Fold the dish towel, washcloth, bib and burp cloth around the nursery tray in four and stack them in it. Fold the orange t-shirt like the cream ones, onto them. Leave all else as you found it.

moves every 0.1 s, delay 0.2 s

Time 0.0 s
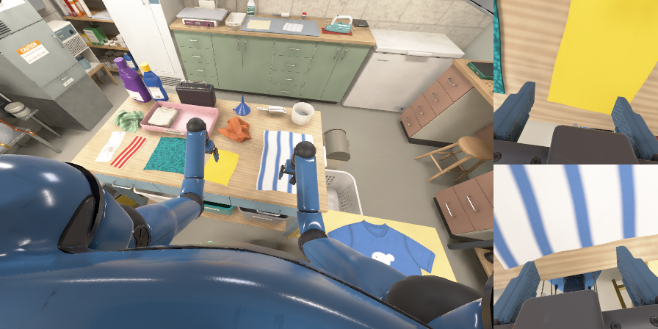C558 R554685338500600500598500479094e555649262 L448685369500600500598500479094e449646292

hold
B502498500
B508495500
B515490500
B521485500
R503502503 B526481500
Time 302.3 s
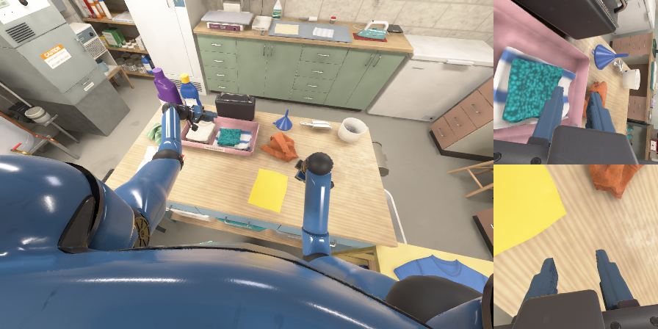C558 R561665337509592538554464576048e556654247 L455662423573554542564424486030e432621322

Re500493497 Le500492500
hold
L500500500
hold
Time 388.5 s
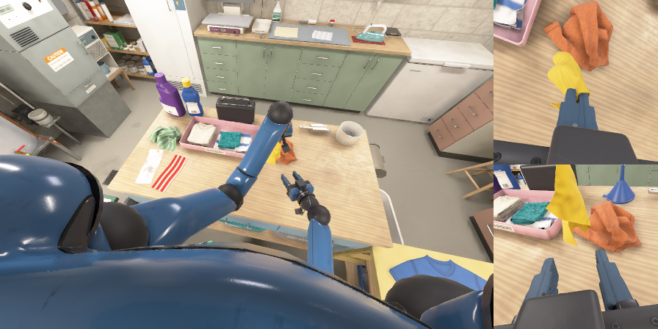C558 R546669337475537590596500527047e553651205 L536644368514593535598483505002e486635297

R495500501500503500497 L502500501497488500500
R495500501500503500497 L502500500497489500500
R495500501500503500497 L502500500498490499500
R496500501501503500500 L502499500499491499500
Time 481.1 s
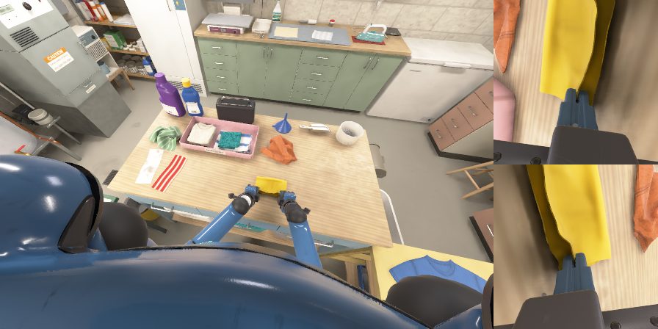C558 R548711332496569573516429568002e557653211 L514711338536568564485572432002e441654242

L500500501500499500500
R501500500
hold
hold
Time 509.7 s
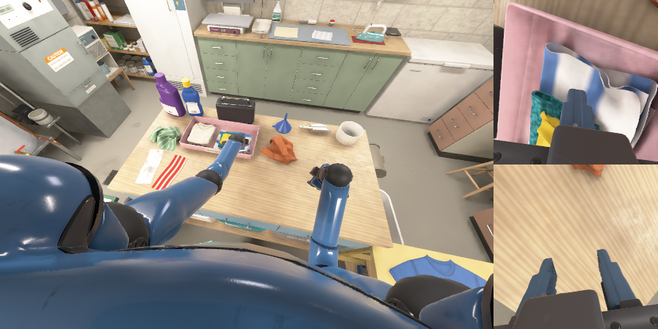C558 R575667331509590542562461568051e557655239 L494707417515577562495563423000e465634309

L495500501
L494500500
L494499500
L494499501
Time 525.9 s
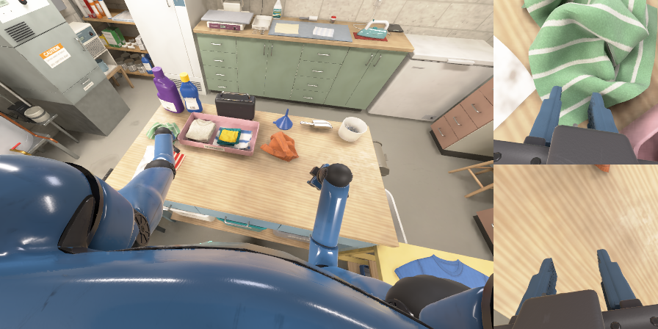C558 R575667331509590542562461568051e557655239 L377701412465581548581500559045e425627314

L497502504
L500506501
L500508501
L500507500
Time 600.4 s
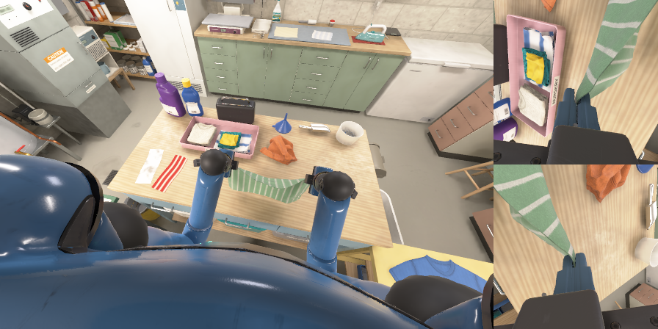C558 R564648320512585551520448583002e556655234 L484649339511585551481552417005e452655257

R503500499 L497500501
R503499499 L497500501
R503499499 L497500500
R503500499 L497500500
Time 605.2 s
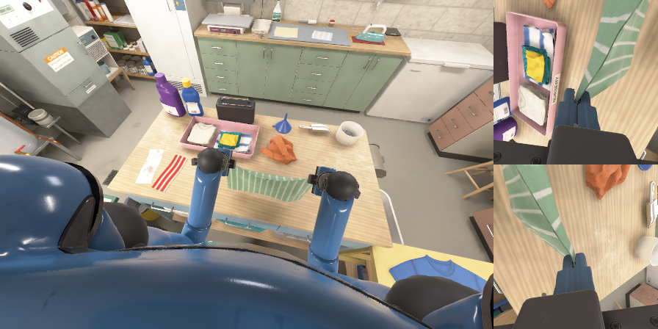C558 R567651322511586550519449584002e556655235 L481651342511586550481552416005e452655258

R504510511498500500500 L501510511498500501500
R504510511498500501500 L502510512498500500500
R503510512497500501500 L502510513497500500500
R503511514496500501500 L502511514496500501500
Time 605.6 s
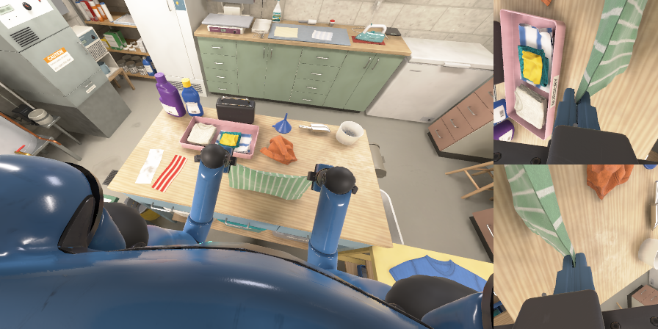C558 R569654326511587548519451585002e556655238 L482655346510587548481549415005e453655261

R504511514496500501500 L503511515496500501500
R505511515496500501500 L503511515496500501500
R504512515495500501500 L503512515496500501500
R503512515495500501500 L503512515495500501500
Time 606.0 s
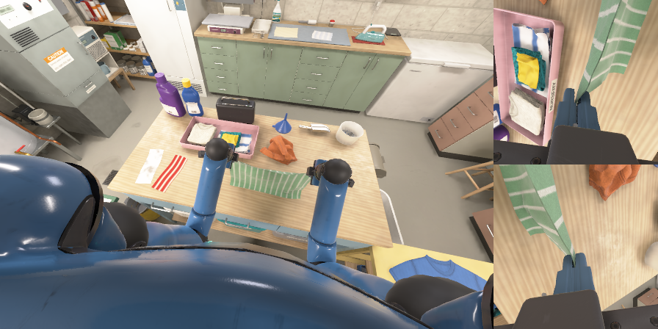C558 R571660333509590542520457588002e557654244 L483661353509590542480543412005e455654267

R503512515495500501500 L503512515495500501500
R504513514495500501500 L503512515496500501500
R504513514496500501500 L503513514496500501500
R503513514496500501500 L503513514495500501500
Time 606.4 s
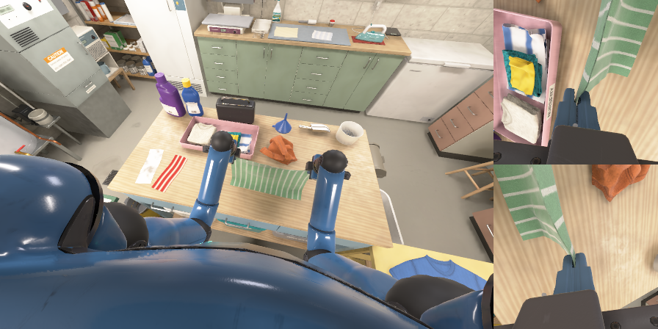C558 R572665340508593535521464591002e558652252 L484666359508593536480536409005e458652275

R503513513495500501500 L503514513495500501500
R503513512495500501500 L503514512495500501500
R503514512495500501500 L503513512496500501500
R503514511496500501500 L502513511496500501500
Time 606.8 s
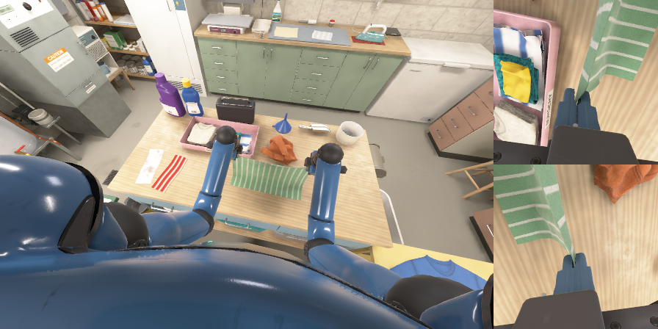C558 R574671346506596528521471593002e560650259 L486672366506596528479529407005e459650281

R502512510496500501500 L502513510496500501500
R502512509496500501500 L502512510496500501500
R502511509496500501500 L502511509496500501500
R502511508497500501500 L502511508497500501500
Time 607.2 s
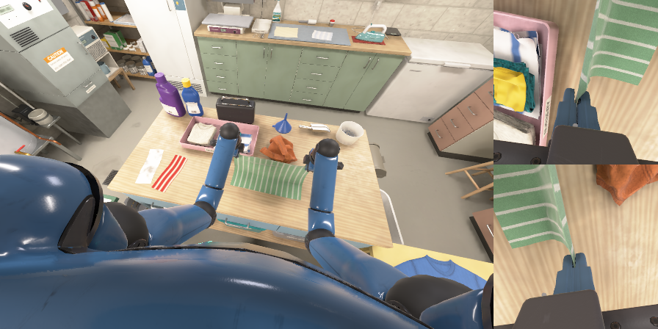C558 R575678351505598521522478595002e561648265 L487678371505597522479522405005e461648287

R502510507497500500500 L501511507497500501500
R501509506497500500500 L501509506
R501507505498500501500 L501507505498500500500
R500504502
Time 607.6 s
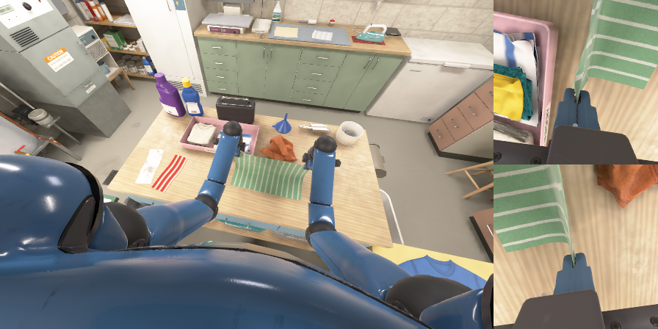C558 R576683354504599516522483596002e561646269 L488683374503599517478517404005e462646291

R500501500 L500500501
L500500499
hold
hold
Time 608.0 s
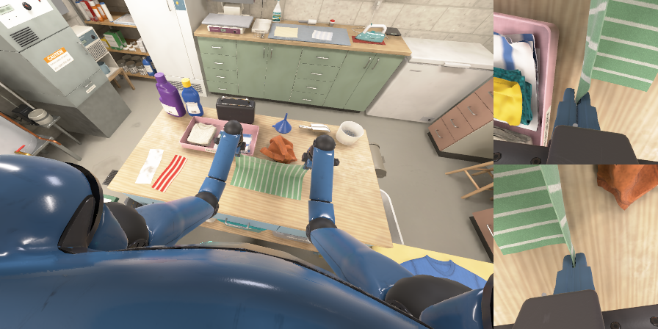C558 R576685355503599515522485596002e562646270 L488685375503599515478516404005e462645292

hold
hold
hold
hold
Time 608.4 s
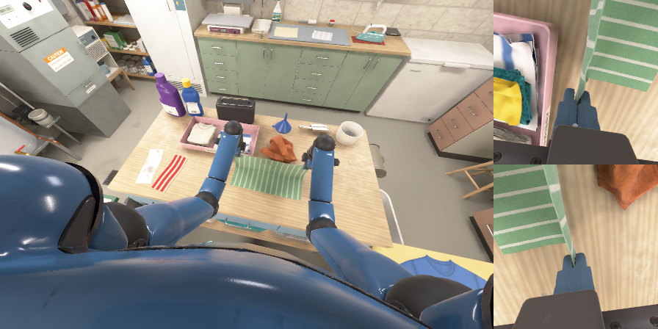C558 R576684355503599515522485596002e562646270 L488685375503599515478516404005e462645292

hold
hold
hold
hold
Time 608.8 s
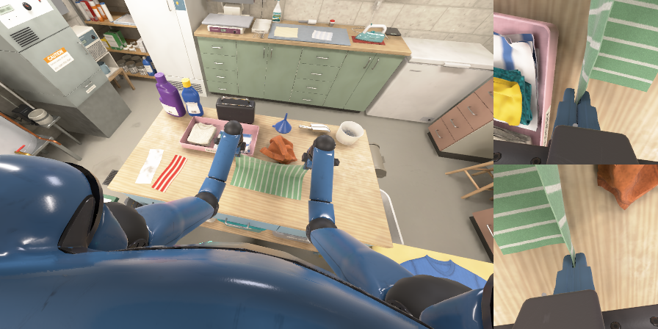C558 R576684355503599515522485596002e562646270 L488685375503599515478516404005e462645292

hold
hold
hold
hold
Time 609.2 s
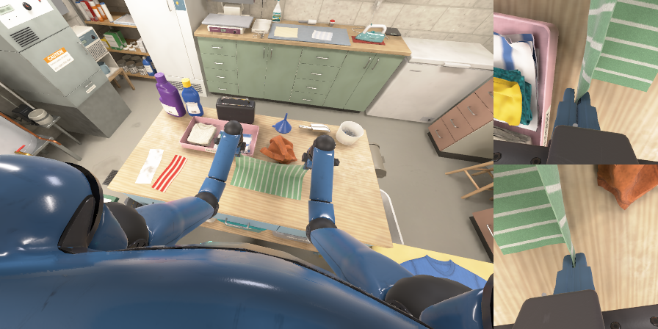C558 R576684355503599515522485596002e562646270 L488685375503599515478516404005e462645292

hold
hold
hold
hold
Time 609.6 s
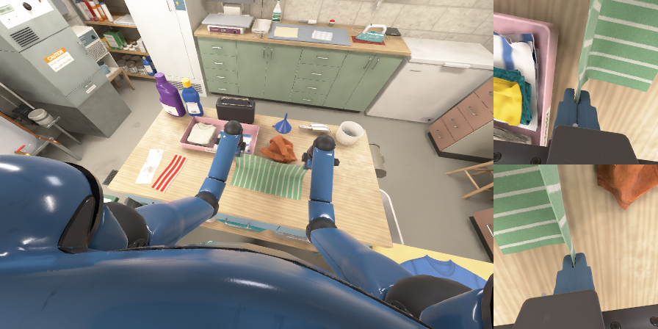C558 R576684355503599515522485596002e562646270 L488685375503599515478516404005e462645292

hold
hold
hold
hold
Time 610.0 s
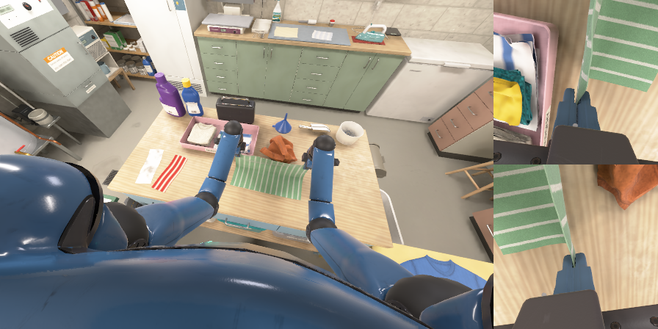C558 R576684355503599515522485596002e562646270 L488685375503599515478516404005e462645292

hold
R500500500
hold
hold
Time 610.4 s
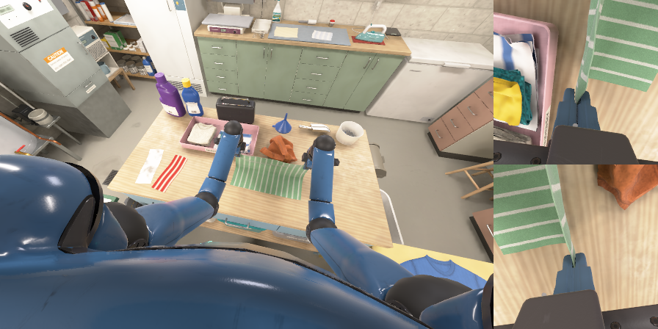C558 R576684355503599515522485596002e562646270 L488685375503599515478516404005e462645292

hold
hold
hold
L500500500500500500500
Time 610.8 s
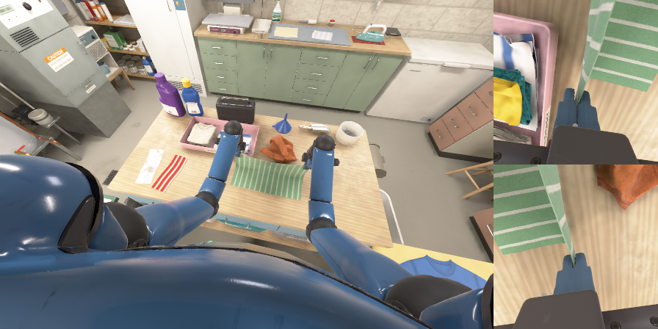C558 R576684355503599515522485596002e562646270 L488685375503599515478515404005e463645292

hold
L500499500
hold
hold
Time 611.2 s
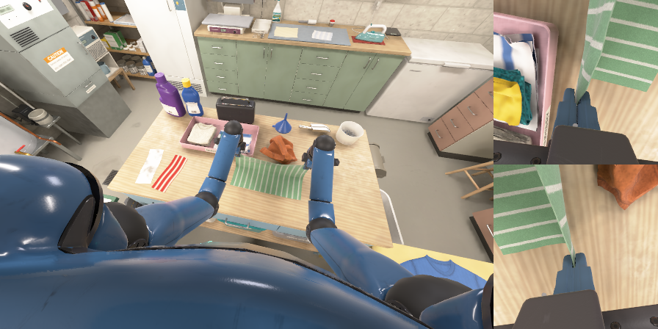C558 R576684355503599515522485596002e562646270 L488685375503599515478515404005e463645292

hold
hold
hold
hold
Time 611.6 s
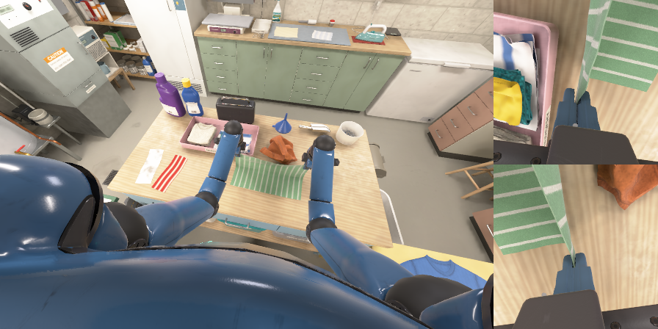C558 R576684355503599515522485596002e562646270 L488685375503599515478515404005e463645292

hold
hold
hold
hold
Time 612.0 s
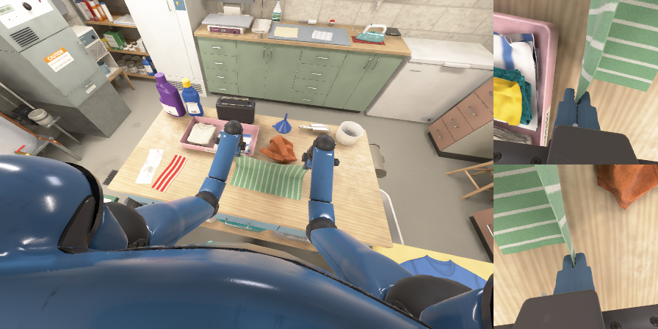C558 R576684355503599515522485596002e562646270 L488685375503599515478515404005e463645292

hold
hold
hold
hold
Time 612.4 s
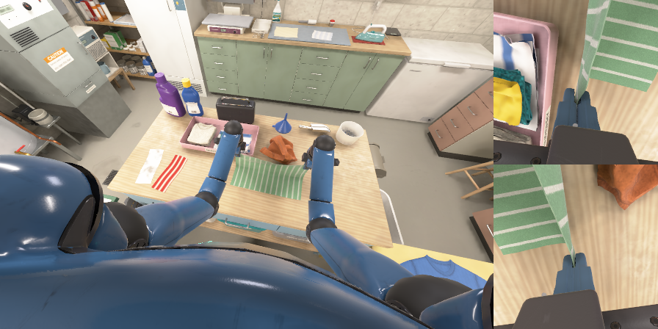C558 R576684355503599515522485596002e562646270 L488685375503599515478515404005e463645292

hold
hold
hold
hold
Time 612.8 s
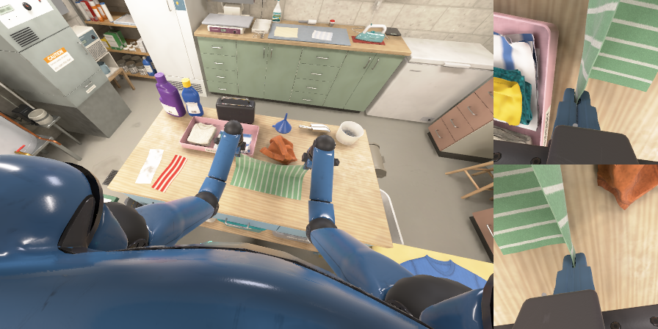C558 R576684355503599515522485596002e562646270 L488685375503599515478515404005e463645292

hold
hold
hold
hold
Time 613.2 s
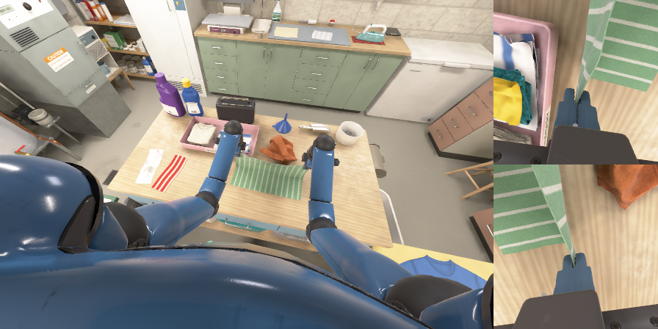C558 R576684355503599515522485596002e562646270 L488685375503599515478515404005e463645292

hold
hold
hold
hold
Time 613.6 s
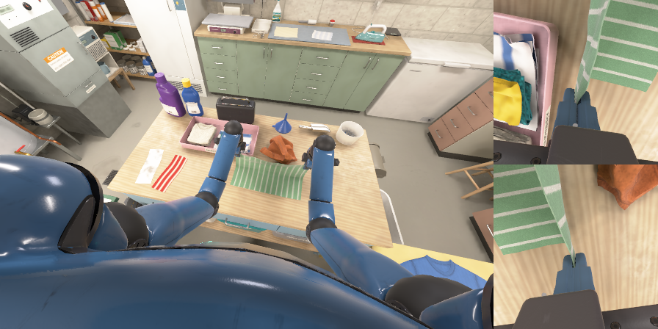C558 R576684355503599515522485596002e562646270 L488685375503599515478515404005e463645292

R500503499501500499500 L499503499501500500500
R499506499503500499500 L499506499503500499500
R498507498504500499500 L498508498505500499500
R498508497505500499500 L498508497505500499500
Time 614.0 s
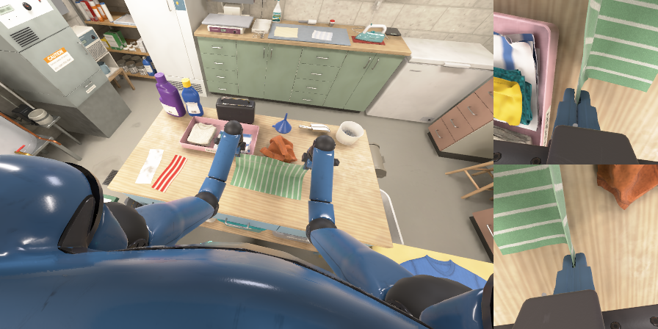C558 R576686355504599516522483596002e561647268 L488686375503599516478517404005e462646290

R499509496506500499500 L498508496505500499500
R499508496506500499500 L498508496506500499500
R498508495506500498500 L498508495506500499500
R498507494506500498500 L498507494506500498500
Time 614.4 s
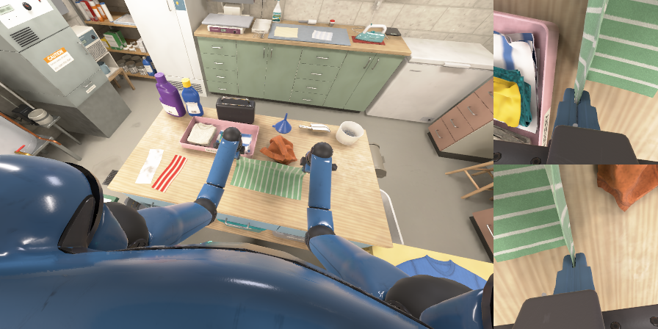C558 R575689354505597524522475594002e560649262 L487690374505597524479525405005e460649284

R497507492507500499500 L498507493507500498500
R497506491508500499500 L497506491508500498500
R497506490508500498500 L497506489508500499500
R497506490507500498500 L497506489507500499500
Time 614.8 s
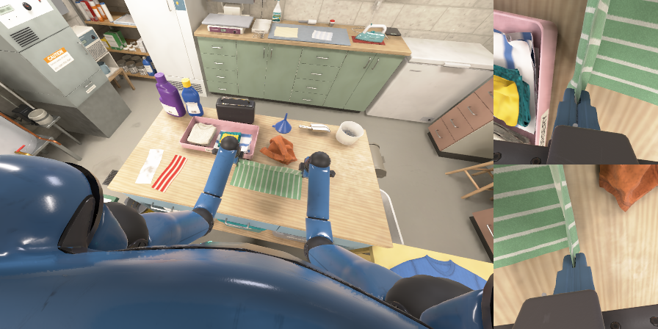C558 R574693350508593535521464591002e559652252 L486693371508593535480536409005e457652275

R497507489507500498500 L497506490507500498500
R497508489508500498500 L497507490508500498500
R496509489508500498500 L496509490508500498500
R496509489508500498500 L496510489508500498500
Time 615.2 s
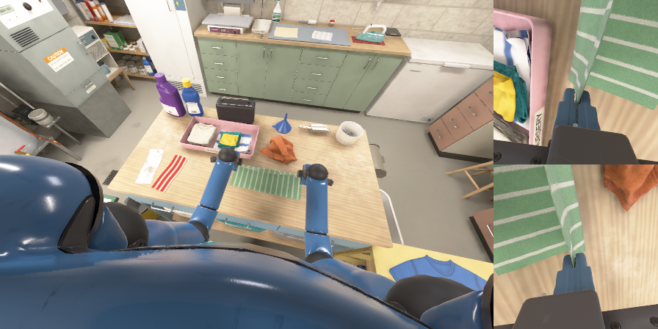C558 R573696346510589544520455587002e557655240 L485696367509589544481545413005e454654264

R496510489508500498500 L497510489508500498500
R497510488508500498500 L497510489508500498500
R497510488507500499500 L497510489507500499500
R497511489507500499500 L497510490507500499500
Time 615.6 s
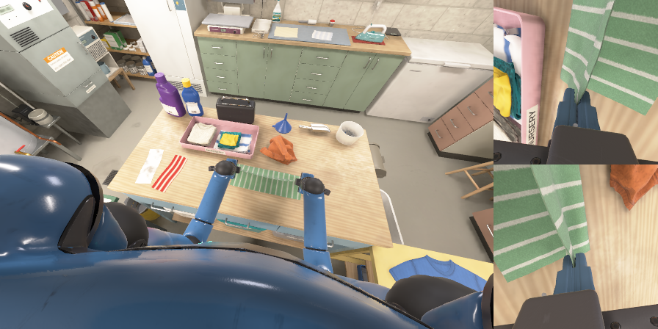C558 R571700341513582556518443580002e555655229 L483701361512582556482557420005e450655253

R497511489507500498500 L497510490507501498500
R497511489506500498500 L497511489506501498500
R497510489505500499500 L498510489505500499500
R497509489504500499500 L498509490505500499500
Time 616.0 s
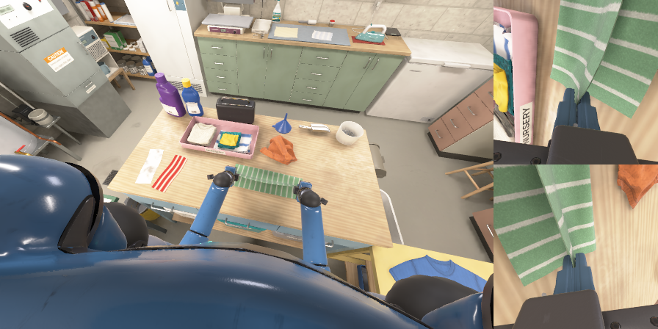C558 R570705336515576563517435574002e555654219 L482705357514576563483565426005e447655244

R498508490504500499500 L497508490504500499500
R498508491504500499500 L498508491503500499500
R498507492503500500500 L499507492503500500500
R498506493503500500500 L498506493503500500500
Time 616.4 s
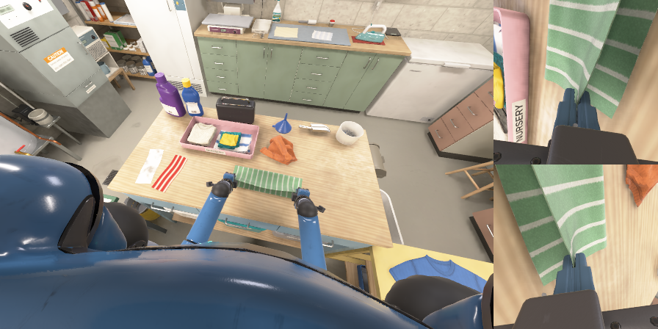C558 R569709332516572568516430570002e554653213 L481709353515572568484570430005e445654238

R499503496 L499504496
hold
hold
hold
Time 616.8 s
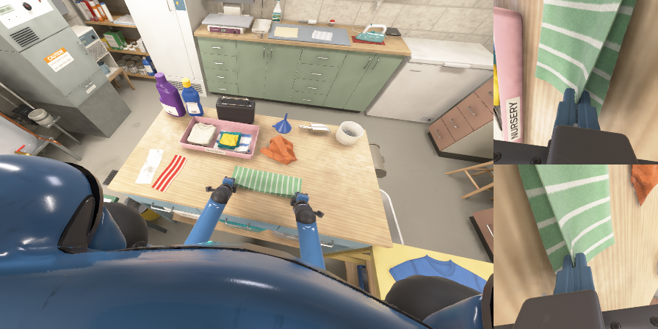C558 R568711329516569570516428568002e554653210 L480712350515570570484572432005e444653236

hold
hold
hold
hold
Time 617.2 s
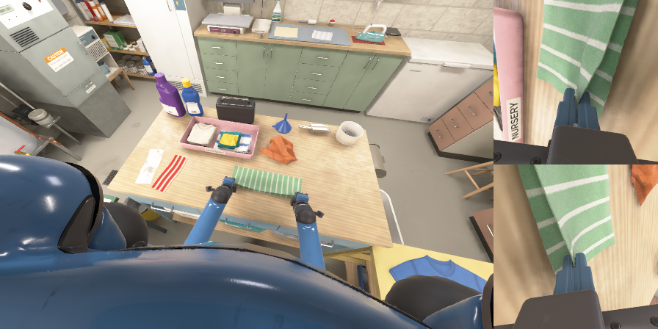C558 R568711329516570570516428568002e554653210 L480711350515570570484572432005e444653236

hold
hold
hold
hold
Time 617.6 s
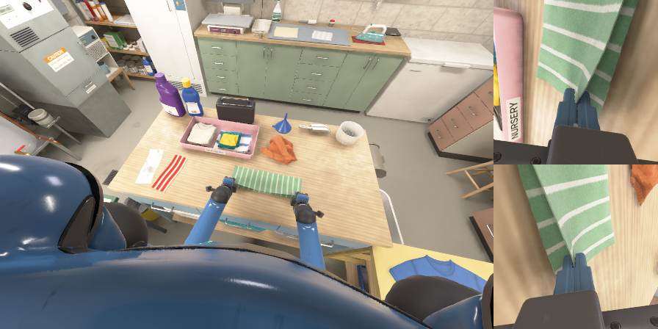C558 R568711329516570570516428568002e554653210 L480711350515570570484572432005e444653236

hold
hold
hold
hold
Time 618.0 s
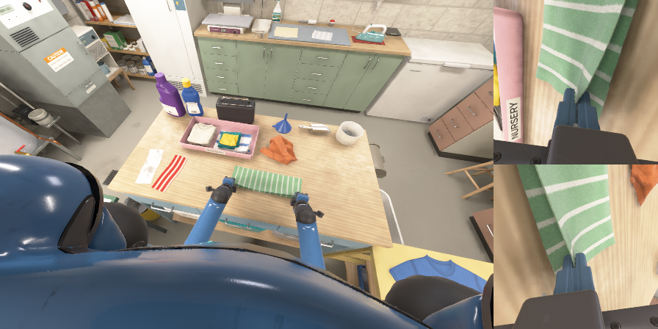C558 R568711329516570570516428568002e554653210 L480711350515570570484572432005e444653236

hold
hold
hold
hold
